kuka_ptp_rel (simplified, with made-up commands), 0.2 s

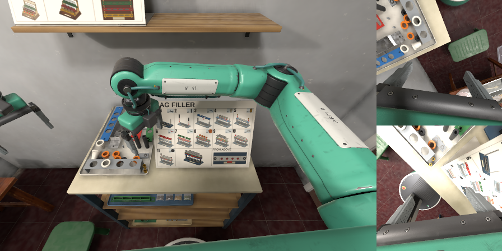R joints 92 5 -82 101 -87 98 42, 458 98 250, 1 0 -100, 81 -59 1, 110. L joints 115 81 -104 113 -82 98 -96, 469 458 274, -1 0 -100, -78 63 0, 110. Torso joints 656. Base. Camera 135 -7 629, 69 -6 -72, -8 -100 0

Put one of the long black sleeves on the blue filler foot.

R: PTP_REL {A1 0.04, A2 -0.12, A3 0.00, A4 0.01, A5 0.01, A6 0.03, A7 0.13}
L: PTP_REL {A1 0.03, A2 0.17, A3 0.02, A4 0.07, A5 -0.02, A6 0.02, A7 -0.09}
SET_base({forward 13.5, left -39.1, turn_left 0.78})
